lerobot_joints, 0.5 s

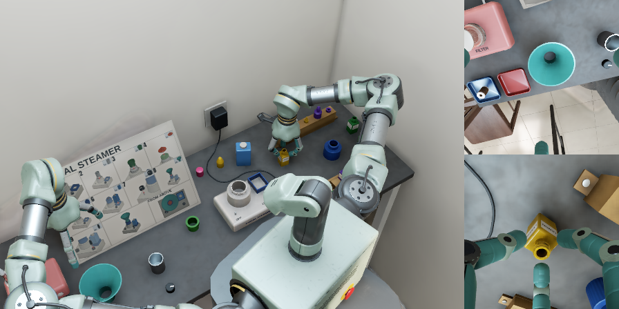R joints 105 72 -122 107 -116 85 -65, 420 -432 70, 1 0 -100, -25 -97 0, 36, tips 0 -25 146, 23 13 147, -23 13 147. L joints 111 46 -96 91 -118 123 -87, 515 286 284, 0 0 -100, 0 -100 0, 142, tips 0 82 147, 71 -41 147, -71 -41 147. Torso joints 401. Base. Camera -239 459 1378, 45 -45 -77, -72 -70 -2
{"right_j1.pos": 104.9, "right_j2.pos": 71.6, "right_j3.pos": -121.9, "right_j4.pos": 107.1, "right_j5.pos": -115.7, "right_j6.pos": 84.6, "right_j7.pos": -65.2, "right_grip.pos": 25, "right_thumb_x.pos": 0.0, "right_thumb_y.pos": -25.4, "right_thumb_z.pos": 146.2, "right_index_x.pos": 22.6, "right_index_y.pos": 12.8, "right_index_z.pos": 146.9, "right_middle_x.pos": -22.8, "right_middle_y.pos": 13.1, "right_middle_z.pos": 146.7, "left_j1.pos": 110.8, "left_j2.pos": 46.4, "left_j3.pos": -95.5, "left_j4.pos": 91.1, "left_j5.pos": -118.2, "left_j6.pos": 123.1, "left_j7.pos": -87.5, "left_grip.pos": 100, "left_thumb_x.pos": 0.0, "left_thumb_y.pos": 82.0, "left_thumb_z.pos": 146.6, "left_index_x.pos": 71.1, "left_index_y.pos": -41.0, "left_index_z.pos": 146.5, "left_middle_x.pos": -71.1, "left_middle_y.pos": -41.0, "left_middle_z.pos": 146.5, "t1.pos": 401.4, "forward.pos": 0.0, "left.pos": 0.0, "turn_left.pos": 0.0}

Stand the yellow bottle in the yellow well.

{"right_j1.pos": 104.9, "right_j2.pos": 71.6, "right_j3.pos": -121.9, "right_j4.pos": 107.2, "right_j5.pos": -115.7, "right_j6.pos": 84.5, "right_j7.pos": -65.2, "right_grip.pos": 13, "right_thumb_x.pos": 0.0, "right_thumb_y.pos": -16.3, "right_thumb_z.pos": 147.0, "right_index_x.pos": 14.3, "right_index_y.pos": 7.9, "right_index_z.pos": 147.0, "right_middle_x.pos": -15.4, "right_middle_y.pos": 8.8, "right_middle_z.pos": 146.7, "left_j1.pos": 110.8, "left_j2.pos": 46.4, "left_j3.pos": -95.5, "left_j4.pos": 91.1, "left_j5.pos": -118.2, "left_j6.pos": 123.1, "left_j7.pos": -87.5, "left_grip.pos": 100, "left_thumb_x.pos": 0.0, "left_thumb_y.pos": 82.0, "left_thumb_z.pos": 146.6, "left_index_x.pos": 71.1, "left_index_y.pos": -41.0, "left_index_z.pos": 146.5, "left_middle_x.pos": -71.1, "left_middle_y.pos": -41.0, "left_middle_z.pos": 146.5, "t1.pos": 401.4, "forward.pos": 0.0, "left.pos": -0.1, "turn_left.pos": 0.0}
